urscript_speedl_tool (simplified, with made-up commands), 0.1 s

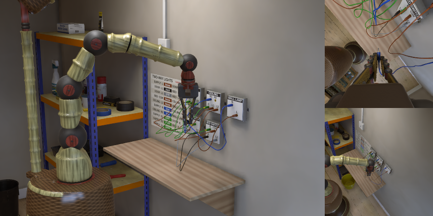R 118 545 1968, 1 99 12, 100 -1 -2, 10. Base. Camera 854, 0 24 97, 100 0 0

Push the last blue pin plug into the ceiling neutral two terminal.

speedl(in_tool([0.153, 0.069, -0.154, -0.12, 0.09, 1.25]), a=5)
rq_move(255)
set_base([0.000, 0.000, 0.00])
